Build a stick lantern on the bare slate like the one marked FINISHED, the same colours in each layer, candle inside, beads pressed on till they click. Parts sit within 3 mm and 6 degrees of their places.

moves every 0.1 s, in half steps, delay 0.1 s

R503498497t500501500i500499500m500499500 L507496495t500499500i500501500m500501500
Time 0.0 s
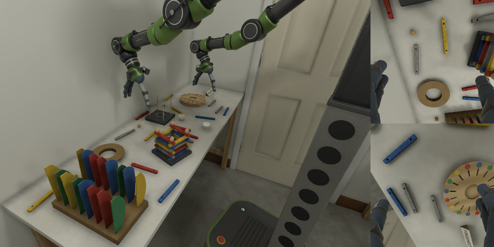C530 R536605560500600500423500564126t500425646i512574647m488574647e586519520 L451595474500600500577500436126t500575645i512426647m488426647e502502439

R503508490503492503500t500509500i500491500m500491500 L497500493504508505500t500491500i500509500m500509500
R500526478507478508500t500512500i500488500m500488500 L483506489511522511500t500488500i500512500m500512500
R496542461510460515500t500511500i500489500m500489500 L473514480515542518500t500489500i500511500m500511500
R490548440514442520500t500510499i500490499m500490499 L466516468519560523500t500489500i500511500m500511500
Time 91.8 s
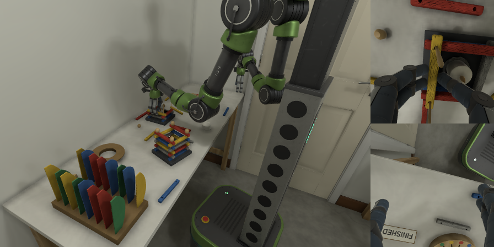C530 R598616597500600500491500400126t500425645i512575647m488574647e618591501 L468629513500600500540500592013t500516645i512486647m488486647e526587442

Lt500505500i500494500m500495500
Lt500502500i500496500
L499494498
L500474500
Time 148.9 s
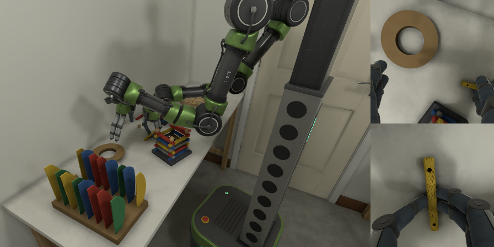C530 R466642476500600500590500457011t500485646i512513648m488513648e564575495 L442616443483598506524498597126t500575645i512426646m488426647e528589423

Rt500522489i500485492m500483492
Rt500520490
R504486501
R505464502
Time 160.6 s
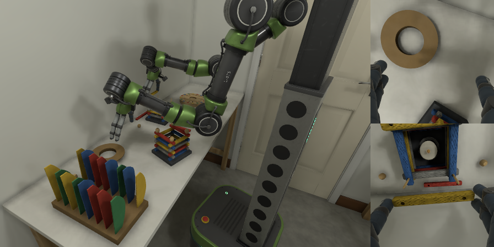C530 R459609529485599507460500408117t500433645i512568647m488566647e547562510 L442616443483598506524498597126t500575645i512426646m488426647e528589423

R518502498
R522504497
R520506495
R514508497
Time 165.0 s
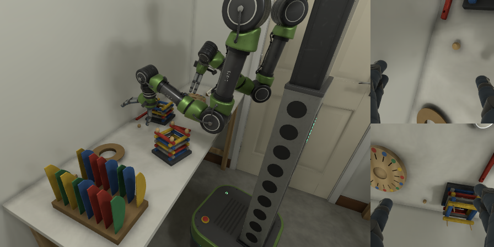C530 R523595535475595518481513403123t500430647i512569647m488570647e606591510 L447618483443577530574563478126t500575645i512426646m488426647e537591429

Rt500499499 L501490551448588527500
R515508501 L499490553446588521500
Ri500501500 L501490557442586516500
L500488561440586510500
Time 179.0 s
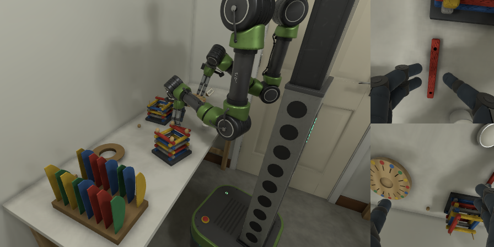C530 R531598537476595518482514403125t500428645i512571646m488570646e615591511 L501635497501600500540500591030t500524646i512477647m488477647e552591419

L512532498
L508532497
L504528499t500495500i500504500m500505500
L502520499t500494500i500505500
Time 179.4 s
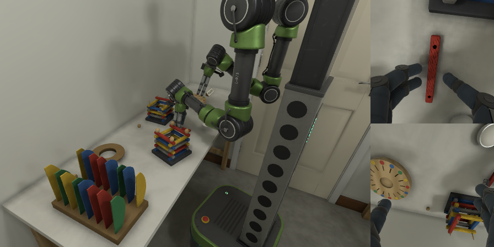C530 R531598537476595518482514403125t500428645i512571646m488570646e615591511 L502640496500600500540500592030t500524646i512477647m488477647e554591417

Lt500494500i500505500m500506500
Lt500494500i500505500m500506500
Lt500494500i500505500m500506500
Lt500494500i500505500m500506500
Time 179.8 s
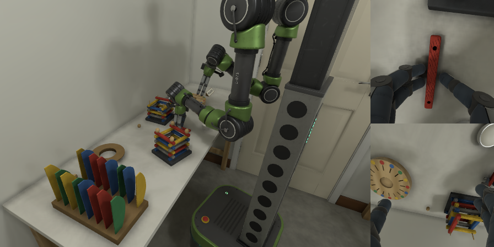C530 R531598537476595518482514403125t500428645i512571646m488570646e615591511 L502642497500600500540500592018t500518646i512482647m488483647e554591417

Lt500494500i500505500m500506500
Lt500499500i500502500m500501500
Lt500491496i500506498m500507497
Lt500484492i500512495m500513494
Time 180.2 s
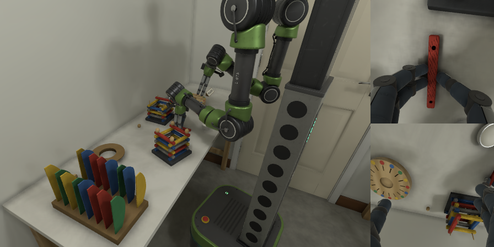C530 R531598537476595518482514403125t500428645i512571646m488570646e615591511 L503642497500600500540500592011t500515646i512486647m488487648e554591417

L501496497t500478488i500516492m500517491
L501472497t500480489m500517492
L497442492t500480490i500516493m500518492
L481408483t500481491i500517493
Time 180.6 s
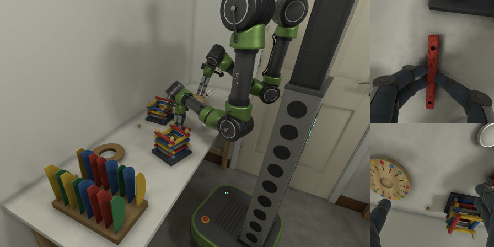C530 R531598537476595518482514403125t500428645i512571646m488570646e615591511 L502639496500600500540500592008t500512644i512486646m488487647e554591417

L461384473
L428380474
L395388486
L373404513
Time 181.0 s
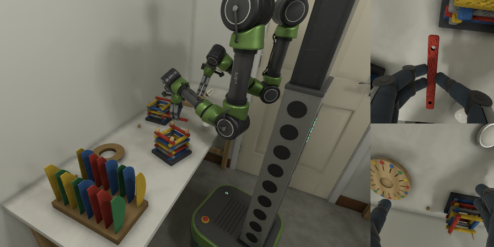C530 R531598536476595518482514403125t500428645i512571646m488570646e615591511 L495623493500600501540499592008t500512644i512486646m488487647e551591420

L363420539
L371436566
L386450580
L412470575
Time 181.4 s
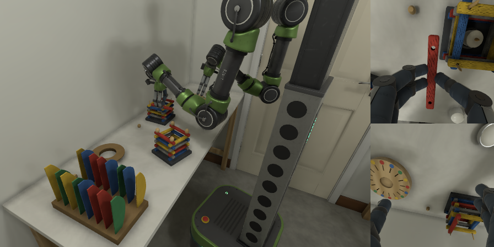C530 R531598537476595518482514403125t500428645i512571646m488570646e615591511 L474611500500600500540500592008t500512644i512486646m488487647e533590434

L437488562
L463498540
hold
hold
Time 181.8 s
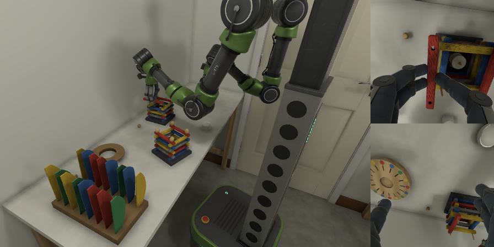C530 R531598537476595518482514403125t500428645i512571646m488570646e615591511 L464609509500600500540500592008t500512644i512486646m488487647e521585444

hold
hold
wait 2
L512500509500504500500
L521500518500508500500
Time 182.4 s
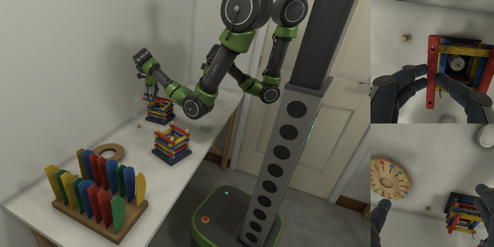C530 R531598537476595518482514403125t500428645i512571646m488570646e615591511 L463609510500600500540500592008t500512644i512486646m488487647e520585444

L528502524500508500500
L525504523500508500500
L519508517
L512510509
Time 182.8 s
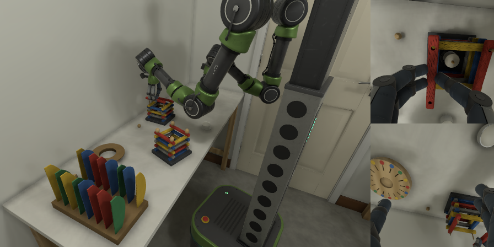C530 R531598537476595518482514403125t500428645i512571646m488570646e615591511 L467610513500600500544500590008t500512644i512486646m488487647e521585445

L505514502
L502520499
L502526499
L502530499
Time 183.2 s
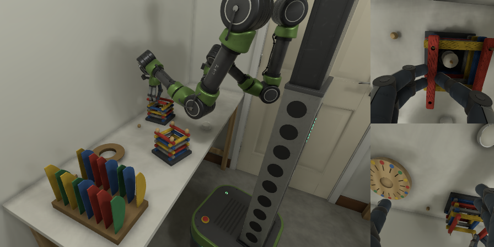C530 R531598537476595518482514403125t500428645i512571646m488570646e615591511 L468613514500600500544500590008t500512644i512486646m488487647e522585445

L502528499t500482492m500519492
L502522499
L502514499
hold
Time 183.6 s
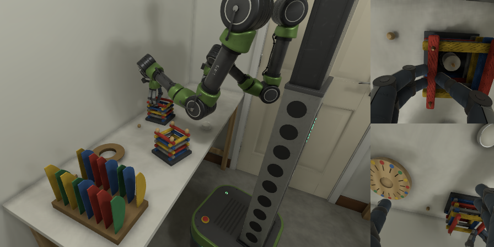C530 R531598537476595518482514403125t500428645i512571646m488570646e615591511 L468617514500600500544500590008t500512645i512486646m488488647e523586445

hold
hold
hold
Lt500490496i500509496m500510496
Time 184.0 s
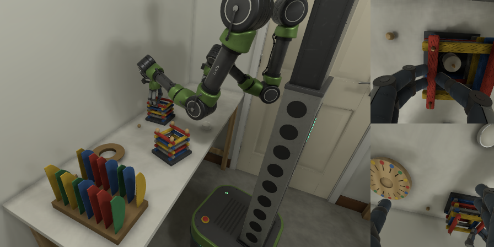C530 R531598537476595518482514403125t500428645i512571646m488570646e615591511 L468617514500600500544500590008t500512645i512487646m488488647e523586444

Lt500499500i500501500m500501500
Lt500501500i500499500m500499500
Lt500502500i500497500m500497500
Lt500503500i500496500m500496500
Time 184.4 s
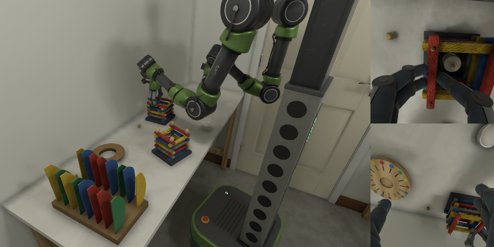C530 R531598537476595518482514403125t500428645i512571646m488570646e615591511 L468617514500600500544500590012t500514645i512485647m488486647e523586444

Lt500505500i500495500m500495500
Li500498500
Li500499500
hold
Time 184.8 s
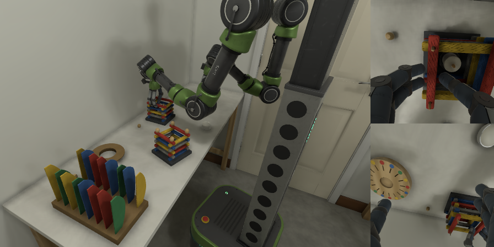C530 R531598537476595518482514403125t500428645i512571646m488570646e615591511 L468618514500600500544500590021t500519645i512481647m488481647e523586444

hold
L501486497
L499464496
L487450486500496500500t500502500i500498500m500498500
L467456465500488500500
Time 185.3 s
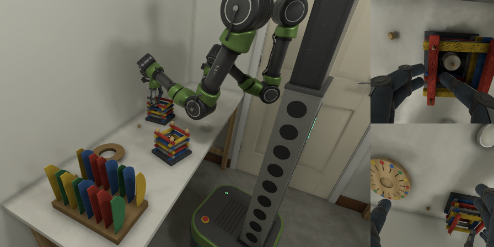C530 R531598537476595518482514403125t500428645i512571646m488570646e615591511 L467614514500600500544500590022t500520645i512481647m488480647e522585445

L444486443500468500500t500502500
L422528423500444500500
L412568418500426500500
L412596425500422500500
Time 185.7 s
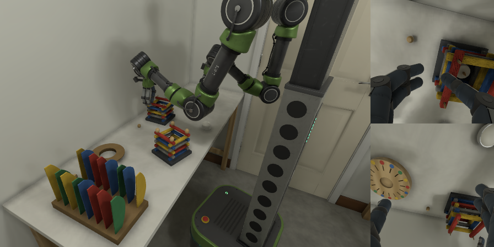C530 R531598537476595518482514403125t500428645i512571646m488570646e615591511 L458614505500600500526500597026t500522645i512479647m488479647e521585443

L427604443499434503500
L451598464499456503500
L474576481
L490546491
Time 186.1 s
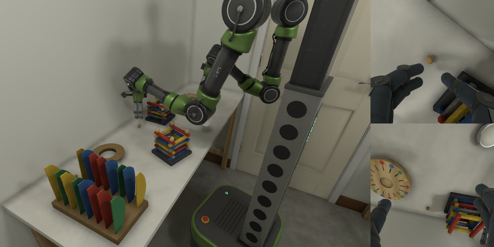C530 R531598536476595518482514403125t500428645i512571646m488570646e615591511 L447629497501600500493500600026t500522645i512479647m488479647e522587438

hold
hold
hold
hold
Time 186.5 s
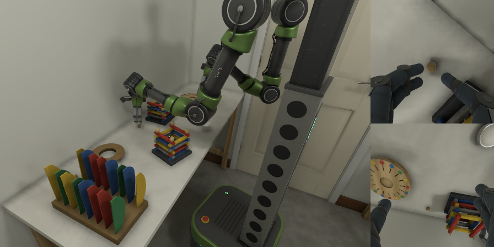C530 R531598536476595518482514403125t500428645i512571646m488570646e615591511 L446633496500600500491500600026t500522645i512479647m488479647e523587437

hold
hold
L501498502
hold
hold
L503498501
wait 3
L499508498
L499518498
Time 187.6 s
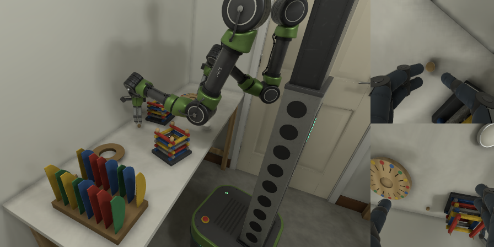C530 R531598536476595518482514403125t500428645i512571646m488570646e615591511 L446634496500600500491500600026t500522645i512479647m488479647e523587437

L499530496
L499536498
L501536497
L502530499t500496500i500504500m500505500
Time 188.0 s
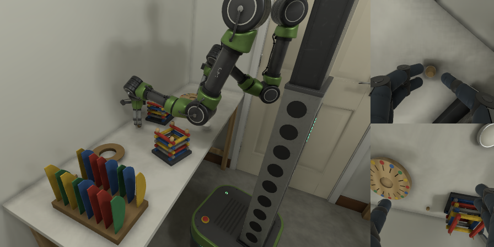C530 R531598536476595518482514403125t500428645i512571646m488570646e615591511 L446638496500600500491500600026t500522645i512479647m488479647e523587437

L502520499t500495500i500505500m500506500
L502510499t500495500i500505500m500506500
Lt500495500i500505500m500506500
Lt500495500i500505500m500506500
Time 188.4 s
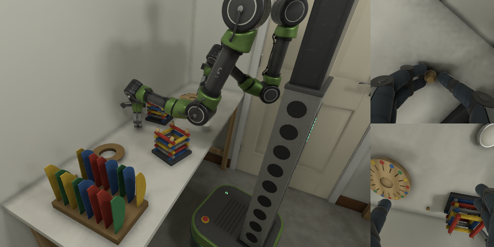C530 R531598536476595518482514403125t500428645i512571646m488570646e615591511 L446642496500600500491500600016t500517645i512484647m488485647e523587437

Lt500495500i500505500m500506499
Lt500500499i500505500m500501499
Lt500501500i500505500m500501499
Lt500498499i500501499m500503499
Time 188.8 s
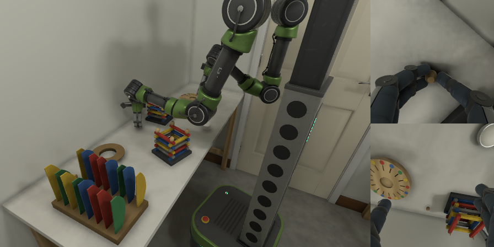C530 R531598536476595518482514403125t500428645i512571646m488570646e615591511 L446642496500600500491500600010t500515646i512489647m488487647e523587437

Lt500494499m500504499
L502494499
L504474501t500496499i500501500
L508446506
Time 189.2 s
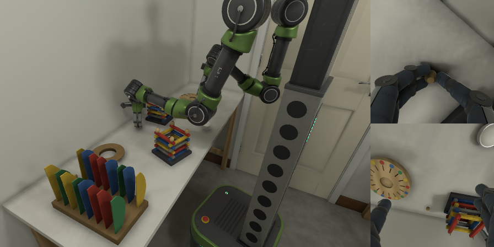C530 R531598536476595518482514403125t500428645i512571646m488570646e615591511 L446641496500600500491500600009t500514646i512488646m488487647e523587437

L520412516
L535386528500498500500
L553368543
L564362556500498500500
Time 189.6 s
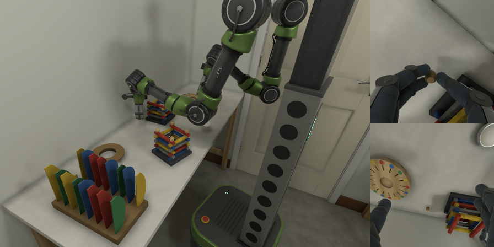C530 R531598536476595518482514403125t500428645i512571646m488570646e615591511 L449628499500600500490500600009t500514646i512488647m488487647e524587437

L566376572500498500500
L559400583
L543442580
L527480567
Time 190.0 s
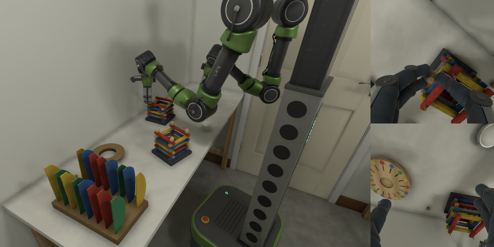C530 R531598536476595518482514403125t500428645i512571646m488570646e615591511 L459609510499600500489500599009t500514646i512488647m488487647e524586442

L515500543
hold
L505502507502498499500
hold
